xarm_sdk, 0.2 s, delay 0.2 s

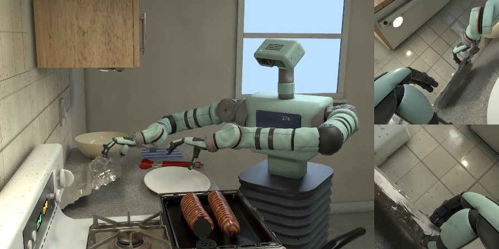R 541 -483 116, 53 -35 -77, 64 -42 64, 24, tips 13 21 104, 18 56 105, 4 58 105. L 512 -169 160, 21 -52 -83, -31 77 -56, 75, tips 13 4 105, 18 -83 105, 3 -83 105. Camera 1599 646 562, -79 -57 -20, -59 81 1
right.set_servo_cartesian([541.0, -482.6, 116.0, 140.4, 0.1, 56.7])
right.set_gripper_position(250)
right.move_thumb(13.1, 20.9, 104.0)
right.move_index(18.0, 56.3, 105.0)
right.move_middle(3.6, 58.1, 105.1)
left.set_servo_cartesian([512.2, -169.3, 160.1, -146.1, 0.1, -157.9])
left.set_gripper_position(786)
left.move_thumb(12.8, 4.3, 104.6)
left.move_index(17.8, -82.6, 105.2)
left.move_middle(3.4, -83.1, 105.0)

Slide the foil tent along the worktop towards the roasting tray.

right.set_servo_cartesian([502.8, -443.9, 115.3, 140.9, 0.2, 56.7])
right.set_gripper_position(90)
right.move_thumb(13.5, 22.9, 103.5)
right.move_index(17.8, 53.8, 104.7)
right.move_middle(3.7, 55.6, 104.9)
left.set_servo_cartesian([512.2, -169.3, 159.9, -146.1, 0.1, -157.9])
left.set_gripper_position(782)
left.move_thumb(12.9, 4.3, 104.6)
left.move_index(17.9, -82.6, 106.0)
left.move_middle(3.3, -83.0, 105.0)
